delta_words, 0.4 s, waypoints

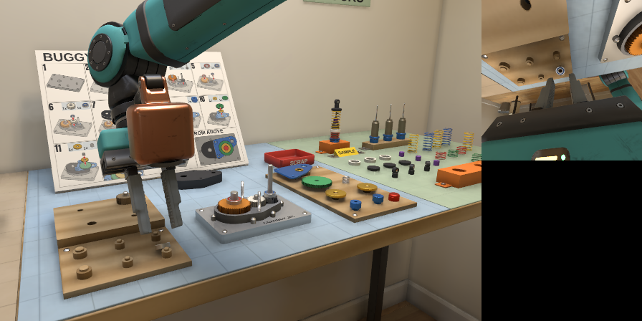R -102 196 437, 23 88 -41, 87 0 49, 29. Camera 1044, 0 26 97, 100 0 0

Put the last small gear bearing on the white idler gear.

R down 22 tipaway 0
